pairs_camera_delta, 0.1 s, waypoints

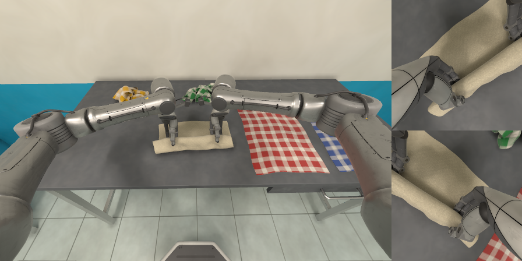R 89 34 698, 5 99 15, -7 -15 99, 29, tips 15 28 134, 25 72 135, 6 72 135, -12 71 132. L -96 48 688, 6 99 14, 6 14 -99, 26, tips 15 -29 135, 25 -72 135, 6 -72 135, -11 -73 131. Base. Head 0 48. Camera 1387, 0 -67 -75

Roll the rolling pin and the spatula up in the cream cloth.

R: position x=-1 y=-3 z=+2 rotation rx=-3.5 ry=+0.2 rz=-0.3 grip=-14 thumb thumb_x=+1 thumb_y=+13 thumb_z=-3 index index_x=-1 index_y=-8 index_z=-2 middle middle_x=+0 middle_y=-2 middle_z=+0 ring ring_x=+0 ring_y=-3 ring_z=-1 | L: position x=-1 y=-3 z=+2 rotation rx=-2.9 ry=+0.2 rz=-0.1 grip=-14 thumb thumb_x=+1 thumb_y=-13 thumb_z=-3 index index_x=-1 index_y=+7 index_z=-2 middle middle_x=+0 middle_y=+5 middle_z=-2 ring ring_x=+0 ring_y=+2 ring_z=+0 | base forward=-1 left=+0 turn_left=+0.0 | head pan=-0.1 tilt=+0.0
